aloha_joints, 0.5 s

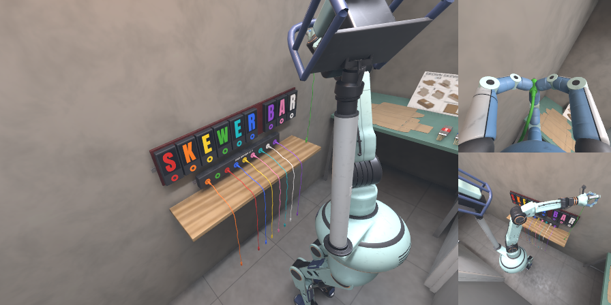R joints 40 10 79 58 -21 44, 506 -495 1503, 54 -83 13, -82 -56 -12, 7, tips 0 -12 132, 9 5 132, -10 5 131. Torso joints 271. Base. Camera -244 711 1661, 68 -47 -56, -62 -78 -10
[0.696, 0.172, 1.381, 1.016, -0.366, 0.761, 0.05, 0.000, -0.012, 0.132, 0.009, 0.005, 0.132, -0.010, 0.005, 0.131, 0.271, 0.000, 0.000, 0.000]

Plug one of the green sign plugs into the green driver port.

[0.696, 0.175, 1.373, 1.004, -0.371, 0.772, 0.00, 0.000, 0.001, 0.122, -0.007, -0.006, 0.117, 0.007, -0.007, 0.115, 0.271, 0.000, 0.000, 0.000]
